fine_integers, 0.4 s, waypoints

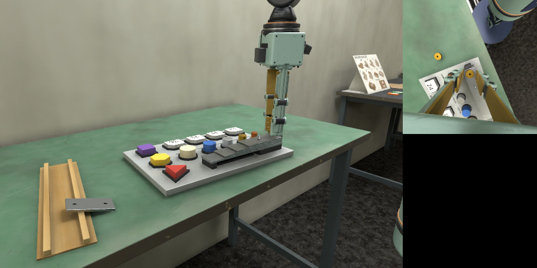R 275 -409 937, 0 0 -100, 53 85 0, 39. Base. Camera 891 67 1153, -58 -76 -31, -79 61 0
27500,-40893,93731,8695,30182,57,3949,0,0,0

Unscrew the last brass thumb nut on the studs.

27514,-40899,93762,8684,30180,47,1448,-21,1,-3
